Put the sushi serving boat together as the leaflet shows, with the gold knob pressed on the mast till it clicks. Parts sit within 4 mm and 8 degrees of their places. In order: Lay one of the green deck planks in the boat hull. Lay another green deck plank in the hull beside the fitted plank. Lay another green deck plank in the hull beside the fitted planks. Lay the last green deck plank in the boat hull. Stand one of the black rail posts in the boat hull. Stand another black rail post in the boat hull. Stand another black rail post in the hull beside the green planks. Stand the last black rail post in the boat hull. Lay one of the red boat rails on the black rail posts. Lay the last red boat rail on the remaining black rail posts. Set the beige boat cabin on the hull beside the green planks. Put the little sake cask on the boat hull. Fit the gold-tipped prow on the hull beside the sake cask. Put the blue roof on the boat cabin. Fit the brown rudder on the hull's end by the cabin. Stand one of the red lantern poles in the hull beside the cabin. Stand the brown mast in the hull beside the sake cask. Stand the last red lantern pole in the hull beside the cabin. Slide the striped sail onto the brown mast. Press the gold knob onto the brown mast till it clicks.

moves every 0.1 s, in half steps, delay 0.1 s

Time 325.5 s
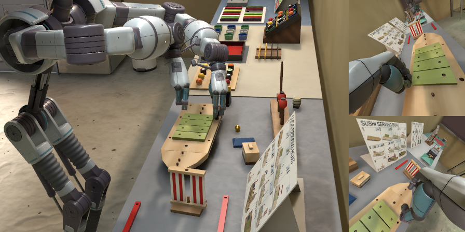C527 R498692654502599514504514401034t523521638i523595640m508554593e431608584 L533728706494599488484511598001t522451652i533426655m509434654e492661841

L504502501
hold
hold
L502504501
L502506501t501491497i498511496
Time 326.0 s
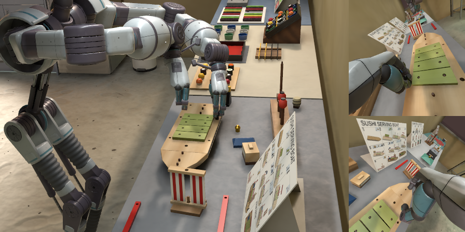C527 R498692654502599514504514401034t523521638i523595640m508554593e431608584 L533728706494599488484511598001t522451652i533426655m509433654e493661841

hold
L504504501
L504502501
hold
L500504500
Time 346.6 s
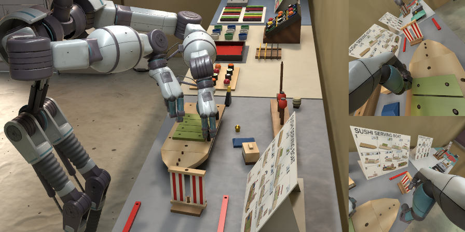C527 R490687621501599511531510405034t523521638i523595640m508554593e396609565 L520727660505600500484500599001t522456653i534437654m509430655e510662799

hold
Lt500501500i500499500
Lt500501500i500498500m500499500
Lt500505500i500495500m500496500
Lt500509500i500487500m500491499
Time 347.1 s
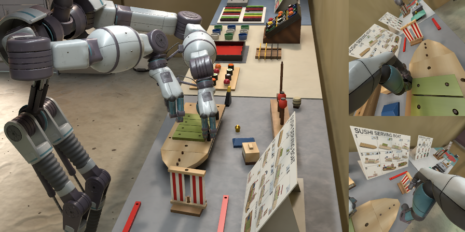C527 R490687621501599511531510405034t523521638i523595640m508554593e396609565 L520727660505600500484500599005t522458653i534435654m509428655e510662799

Lt500510500i500481500m500488499
Lt500510500i500484501m500489500
Lt500507500
Lt500503500
Li500499500
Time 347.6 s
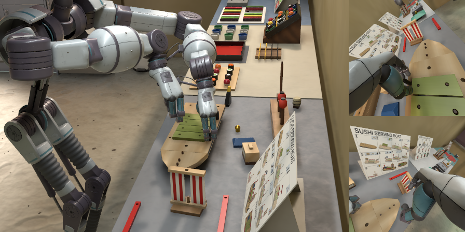C527 R490687621501599511531510405034t523521638i523595640m508554593e396609565 L520727660505600500484500599036t521471653i534415655m509414655e510662799

Lt500499500
hold
L500498500
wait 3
L500498500
L500492500
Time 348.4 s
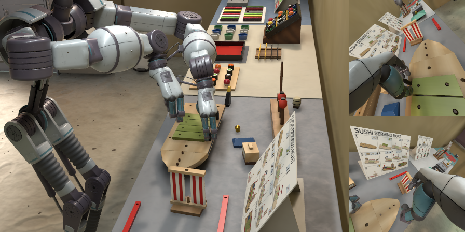C527 R490687621501599511531510405034t523521638i523595640m508554593e396609565 L520727660505600500484500599036t522471653i534414655m509414655e510662799

L500482500
L500466500
L501446498500498500500
L517432497500492500500
L542428493500484500500
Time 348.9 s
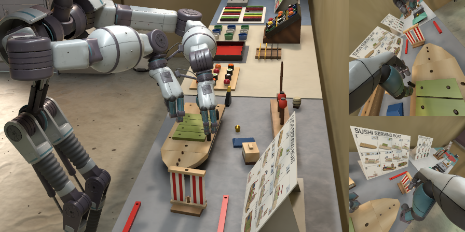C527 R490687621501599511531510405034t523521638i523595640m508554593e396609565 L521718660505600500483501599036t522471653i534414655m509413655e511659799

L571436488499478502500e510464483
L593456484500476503500e510470473
L606474483500476503500e508482469
L609486483499476502500e506492465
L609492483498476499500e507494460
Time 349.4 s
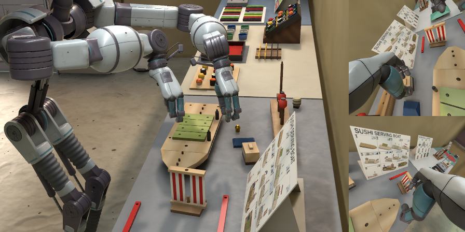C527 R490687621501599511531510405034t523521638i523595640m508554593e396609565 L542706657502600501464500593036t522471653i534414655m509413655e513652794

L609496483498476499500e507496456
L609500483500476500500e507498450
L610504481500474500500e504498444
L610508481498474499500e502498440
L607514482498476499500e500502436
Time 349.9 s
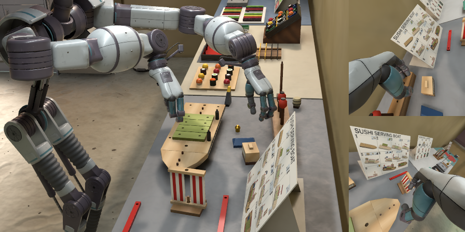C527 R490687621501599511531510405034t523521638i523595640m508554593e396609565 L570706652500600501444499583036t522471653i534414655m509413655e514651782

L598522485498478499500e500506436
L581530487498480499500e497510443
L556534491500484497500
L528530496
L508526499500496497500
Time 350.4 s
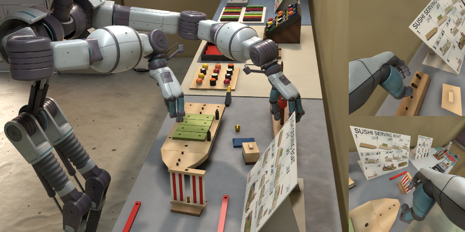C527 R490687621501599511531510405034t523521638i523595640m508554593e396609565 L591712649499600500431499573036t521471653i534414655m509413655e514652766

L503518500
L500510500
hold
L500502500
hold
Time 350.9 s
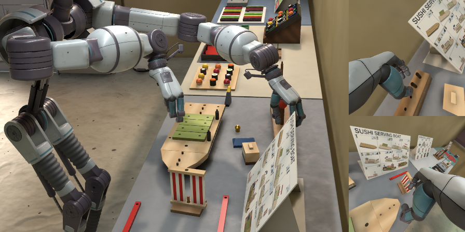C527 R490687621501599511531510405034t523521638i523595640m508554593e396609565 L591715649500600500430500572036t521471653i534414655m509413655e514654765

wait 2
L501508498t500497500i500504500m500503500
L500518497t500495500i500506500m500505500
L500528497i500506500m500505500
L500534500t500496500i500506500m500505500
L500538500t500496500i500506500m500505500
